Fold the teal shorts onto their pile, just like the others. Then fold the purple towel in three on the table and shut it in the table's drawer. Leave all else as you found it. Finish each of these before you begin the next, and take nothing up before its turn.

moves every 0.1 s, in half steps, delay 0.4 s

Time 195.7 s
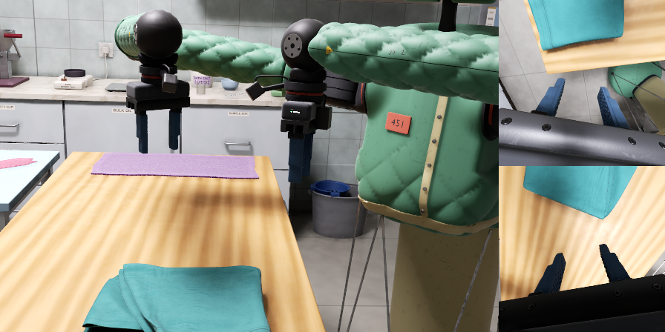C516 R462575521500600501418500442053e435532645 L526576484499600492535508593052e627524415

R548488452499488502497e501492428 L520486436504522498500
R543488455499490502500e503494432 L519488440504518498500
R542488457500490500500e504494433 L516490443503518500497
R537490463500490500500e504498443 L514492452503516500500
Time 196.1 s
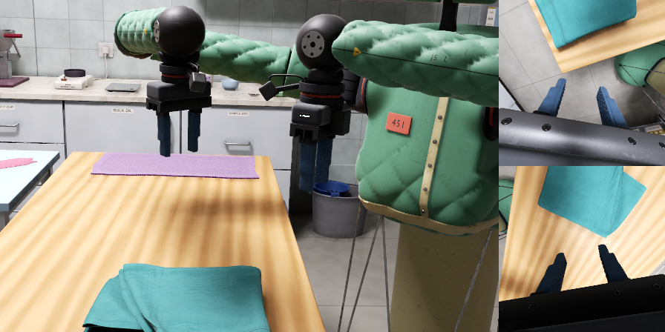C516 R473573508500600500425500434050e435528630 L530573467499600496552504585049e641528412

R530492470498492499500e504500451 L512492461501512498500
R517494486 L508494481500508500500
L504496495
hold
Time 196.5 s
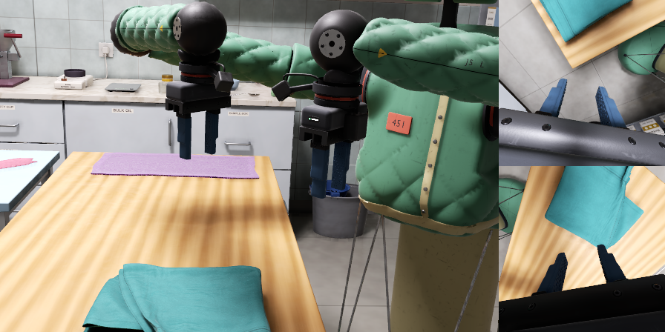C516 R482571498500600500431500428047e435525617 L534571454499600500564501577046e651531410

hold
hold
hold
R502498501 L500498503
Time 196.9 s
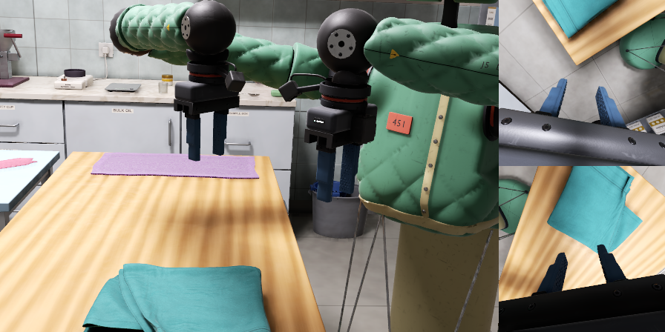C516 R485570495500600500433500426047e436524611 L535571450499600500568500574046e654531410

R500498503
L500496503
hold
hold
hold
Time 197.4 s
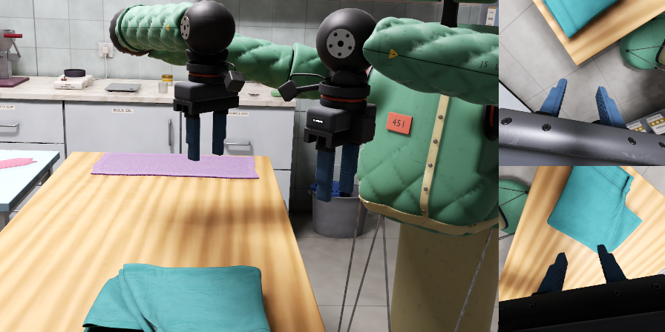C516 R485571495500600500433500426047e436524612 L535571450500600500568500574046e654531410

B499499499
B496495495
B492489490
B488482485
L497494510498500499500 B484477480
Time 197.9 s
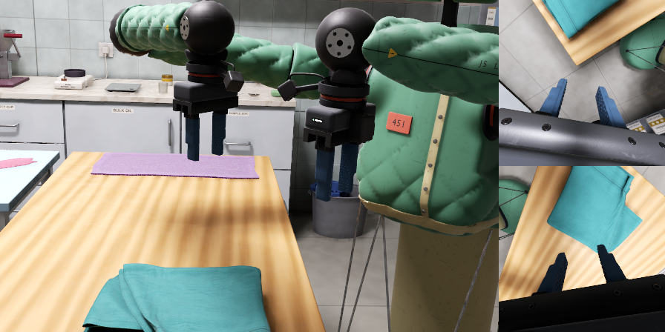C516 R485571496500600500433500426047e436525612 L535570450500600500568500574046e654531410

B479472475
R500498503 B475466470
B472462466
B469458461
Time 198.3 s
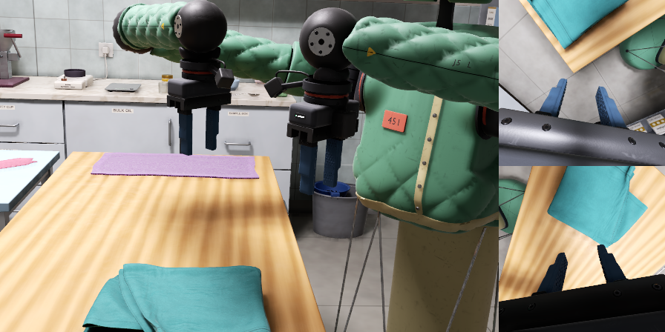C516 R480571507500600500430500429047e435525623 L528571460499600500570500571046e647531415

B465454457
B462450454
B460447452
B458445449
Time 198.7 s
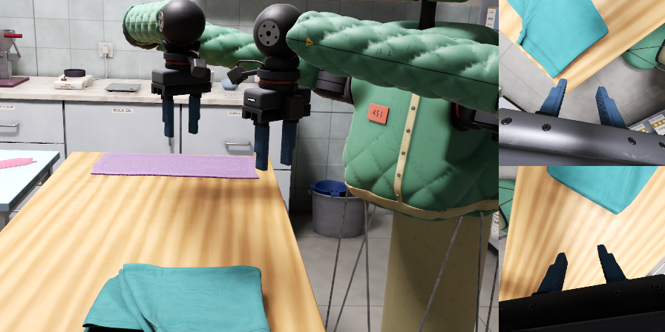C516 R469571540500600500424500435047e435525657 L512570488500600500577500564046e628531431

B458445449
B457444448
B455442446
B456443448
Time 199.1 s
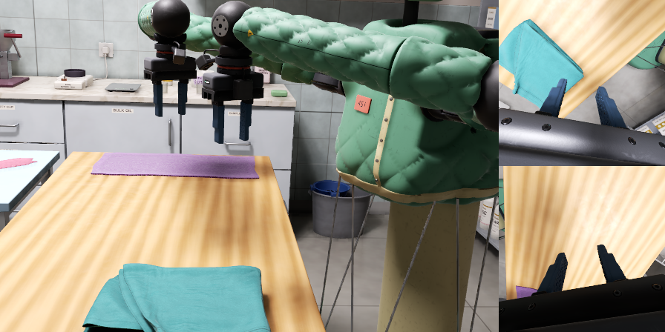C516 R458571590500600500415500447047e441524709 L494571533500600500585500553046e600531458

B457443448
B459446451
B460448452
B463451455
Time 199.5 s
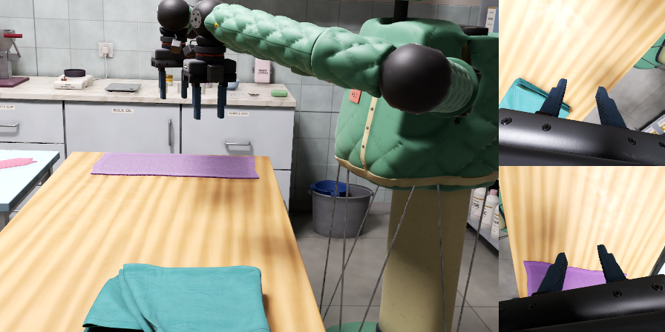C516 R454571647500600500408500461047e456525766 L480571585500600500592500539046e575531494

B465454457
B467457460
B471461465
B475466469
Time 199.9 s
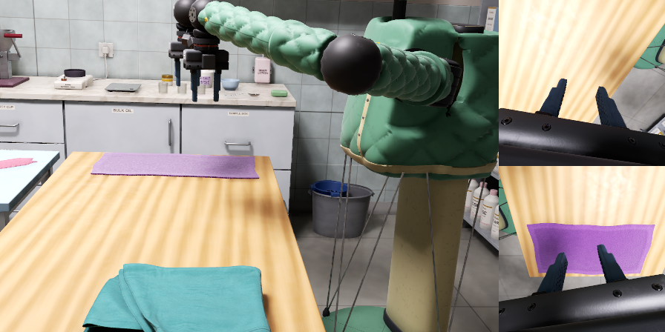C516 R459571702500600499403500475047e479525819 L476570636500600500597500525046e555531533

B478470473
B483476478
B487481483
B491488489
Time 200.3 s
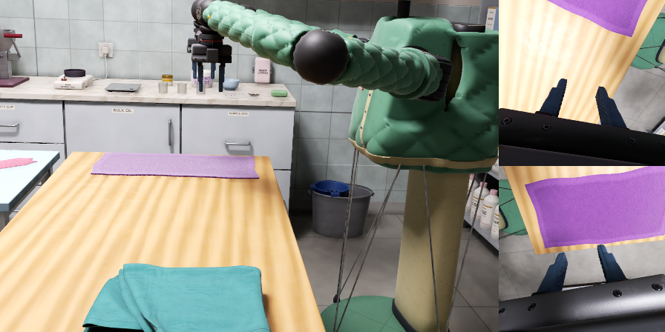C516 R468571742500600499401500486047e502525858 L477570675500600500599500513046e544531565

B495494495
hold
hold
hold
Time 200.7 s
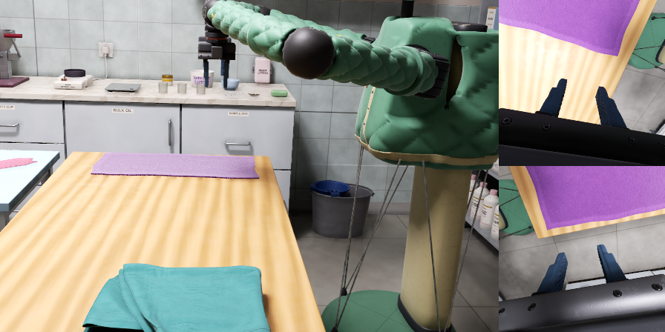C516 R475571763500600499400500492047e518525879 L480570696500600500600500507046e539531584

hold
hold
hold
hold
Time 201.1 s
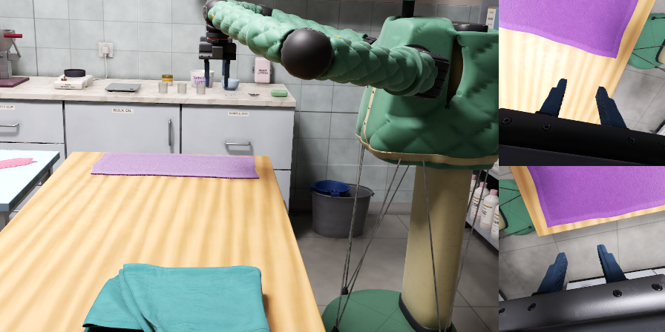C516 R475571764500600500400500493047e520525882 L480571697500600500600500507046e539531586

hold
R510514498 L509514502
R518532497 L517532504
R524546499 L523546507
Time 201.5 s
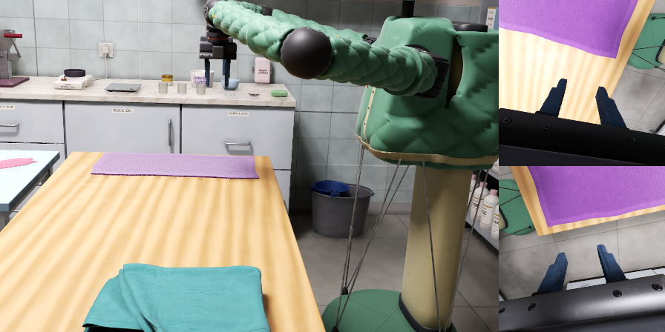C516 R476571765500600500400500493047e521525883 L480570697500600500600500507046e539531586

R525550498 L525550508
R529558496500502500500 L526556509500502500500
R529560496 L528562510
R534566497 L531566510
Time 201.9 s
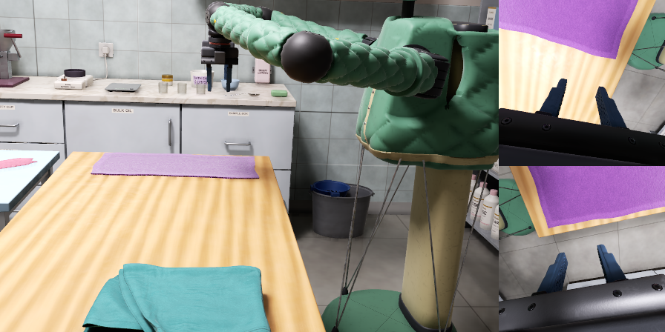C516 R478575764500600500400500493047e520526883 L482575698500600500600500507046e539533586

R534568497e496534499 L532568511
R535574496e494534498 L534572510e496536505
R536572494500502500500e493538496 L535576511500502500500e495534503
R535570496e491538495 L532570511e495538503
